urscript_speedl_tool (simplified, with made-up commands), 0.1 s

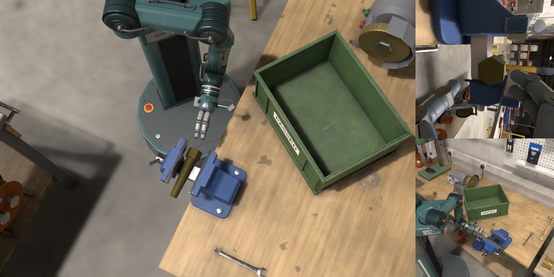R -116 1383 499, -21 28 -93, -6 -96 -28, 54, tips 0 -34 122, 10 34 123, -10 33 123. Camera 1468, -7 94 33, 100 7 0

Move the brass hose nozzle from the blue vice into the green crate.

speedl(in_tool([-0.005, 0.007, 0.065, -0.08, -0.22, 0.05]), a=5)
rq_move(125)
set_thumb([0.000, 0.000, 0.000])
set_index([0.000, 0.000, 0.000])
set_middle([0.000, 0.000, 0.000])
